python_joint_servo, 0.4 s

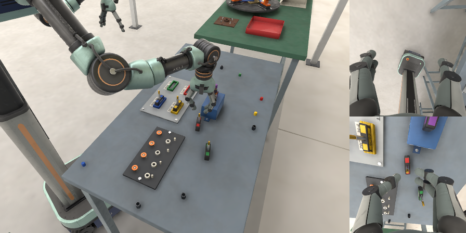R joints 7 39 80 39 -89 47, 442 -494 926, 0 0 -100, 60 -80 0, 29, tips 0 -24 146, 12 23 146, -12 23 147. L joints 19 4 93 4 -111 109, 509 258 994, 0 0 -100, 31 -95 0, 126, tips 0 75 145, 12 -74 147, -12 -74 147. Torso joints 885. Base. Camera -59 -910 1512, 47 53 -70, 75 -67 0
right.servo_j([0.117, 0.683, 1.399, 0.673, -1.552, 0.821])
right.gripper.move(0.029)
right.move_thumb(0.000, -0.024, 0.146)
right.move_index(0.012, 0.023, 0.146)
right.move_middle(-0.012, 0.023, 0.147)
left.servo_j([0.328, 0.062, 1.622, 0.063, -1.944, 1.894])
left.gripper.move(0.126)
left.move_thumb(0.000, 0.075, 0.145)
left.move_index(0.012, -0.074, 0.147)
left.move_middle(-0.012, -0.074, 0.147)
torso.move(0.885)
base.move(0.000, 0.000, 0.000)

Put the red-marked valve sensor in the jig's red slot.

right.servo_j([0.123, 0.660, 1.359, 0.651, -1.524, 0.799])
right.move_thumb(0.000, -0.023, 0.146)
right.move_middle(-0.012, 0.022, 0.147)
